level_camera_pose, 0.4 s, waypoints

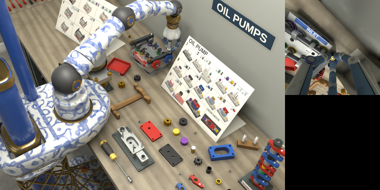R 153 1121 1325, -1 100 0, 69 0 -72, 7, tips 0 -12 146, 10 6 146, -10 7 146. Base. Camera 1236, 0 74 67, 100 -1 0
R538780581499600500569500428007t500500500i500500500m500500500 B500500500

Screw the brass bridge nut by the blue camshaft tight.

R538780581500600499586500449010t500499500i501500500m499501500
